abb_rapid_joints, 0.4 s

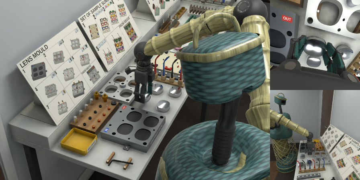R joints 124 28 35 94 -57 -56 5, 823 -209 63, 0 0 -100, 57 -82 0, 65. Torso joints 585. Base. Camera -404 477 1115, 72 -37 -59, -47 -88 -1
MoveAbsJ [124.5,28.1,34.8,93.7,-56.8,-55.8,5.2], vmax, fine, tool0;
g_MoveTo 64.5;
Set_torso [584.7];
Set_base [0.0,0.0,0.0];

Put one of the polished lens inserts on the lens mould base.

MoveAbsJ [128.9,25.9,36.6,101.8,-56.9,-55.1,11.0], vmax, fine, tool0;
g_MoveTo 54.8;
Set_torso [583.8];
